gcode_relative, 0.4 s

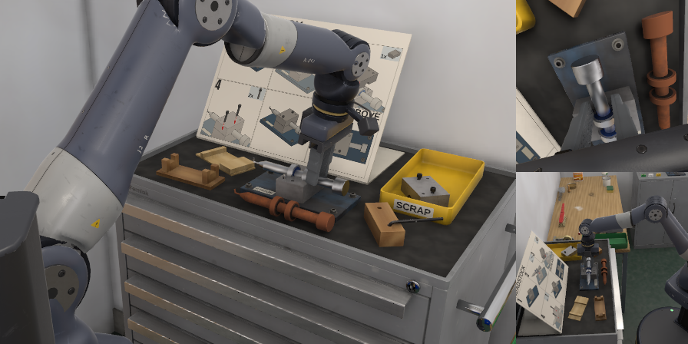R 428 -423 57, 13 10 -99, -75 66 -3, 26. Base. Camera -567 -170 526, 90 -13 -42, -14 -99 2

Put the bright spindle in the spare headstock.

G91 G1 X-1.0 Y-1.1 Z9.4 A0.0 B0.0 C0.0 S25.4
